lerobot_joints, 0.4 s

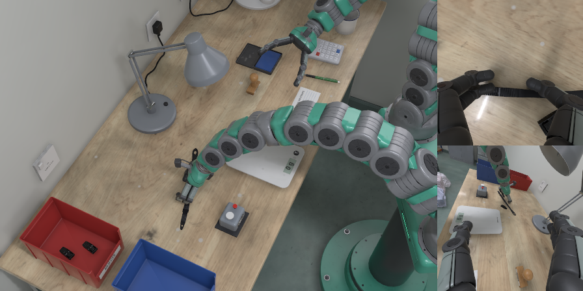R joints 52 5 27 35 24 14 -56, 492 -322 235, 70 62 -36, 72 -59 37, 126, tips 0 -75 146, 12 74 147, -12 74 147. L joints -7 18 -12 17 -1 10 110, 813 -27 13, 49 -1 -87, -17 -98 -9, 49, tips 0 34 133, 12 -32 132, -12 -32 132. Camera 728 848 1502, -2 -57 -82, -100 5 -1
{"right_j1.pos": 51.6, "right_j2.pos": 4.8, "right_j3.pos": 26.7, "right_j4.pos": 34.6, "right_j5.pos": 23.7, "right_j6.pos": 14.0, "right_j7.pos": -55.5, "right_grip.pos": 100, "right_thumb_x.pos": 0.0, "right_thumb_y.pos": -74.9, "right_thumb_z.pos": 145.6, "right_index_x.pos": 11.5, "right_index_y.pos": 73.6, "right_index_z.pos": 146.7, "right_middle_x.pos": -11.5, "right_middle_y.pos": 73.6, "right_middle_z.pos": 146.7, "left_j1.pos": -7.5, "left_j2.pos": 18.3, "left_j3.pos": -12.2, "left_j4.pos": 16.8, "left_j5.pos": -0.8, "left_j6.pos": 10.0, "left_j7.pos": 110.2, "left_grip.pos": 39, "left_thumb_x.pos": 0.0, "left_thumb_y.pos": 34.0, "left_thumb_z.pos": 132.6, "left_index_x.pos": 11.5, "left_index_y.pos": -31.6, "left_index_z.pos": 132.3, "left_middle_x.pos": -11.5, "left_middle_y.pos": -31.6, "left_middle_z.pos": 132.3}

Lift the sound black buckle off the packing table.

{"right_j1.pos": 51.6, "right_j2.pos": 4.8, "right_j3.pos": 26.7, "right_j4.pos": 34.6, "right_j5.pos": 23.7, "right_j6.pos": 14.0, "right_j7.pos": -55.5, "right_grip.pos": 100, "right_thumb_x.pos": 0.0, "right_thumb_y.pos": -74.9, "right_thumb_z.pos": 145.6, "right_index_x.pos": 11.5, "right_index_y.pos": 73.6, "right_index_z.pos": 146.7, "right_middle_x.pos": -11.5, "right_middle_y.pos": 73.6, "right_middle_z.pos": 146.7, "left_j1.pos": -9.4, "left_j2.pos": 17.8, "left_j3.pos": -10.1, "left_j4.pos": 16.6, "left_j5.pos": 0.7, "left_j6.pos": 10.7, "left_j7.pos": 105.2, "left_grip.pos": 18, "left_thumb_x.pos": 0.0, "left_thumb_y.pos": 25.2, "left_thumb_z.pos": 129.3, "left_index_x.pos": 11.5, "left_index_y.pos": -13.8, "left_index_z.pos": 131.0, "left_middle_x.pos": -11.5, "left_middle_y.pos": -13.7, "left_middle_z.pos": 131.0}
